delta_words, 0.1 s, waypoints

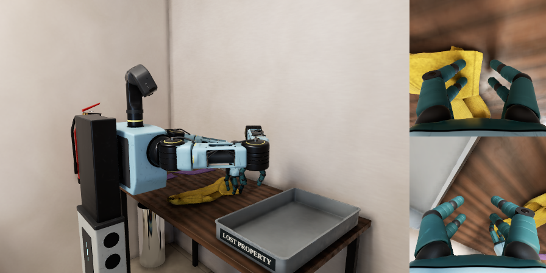R 213 430 1197, 1 100 0, -98 1 18, 45, tips 19 -31 131, 19 30 131, -19 31 131, -19 -31 131. L 152 535 1363, 0 100 0, 42 0 -91, 40, tips 19 28 131, 19 -28 131, -19 -28 131, -19 28 131. Base. Camera 562, 0 18 98, 100 0 0

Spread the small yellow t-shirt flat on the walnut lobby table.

R up 1 ccw 1 close 1t500500500i500500500m500500500r500500500 L right 1 down 12 near 3 tipaway 0 open 1t500500500i500500501m500500501r500500501 B500499500
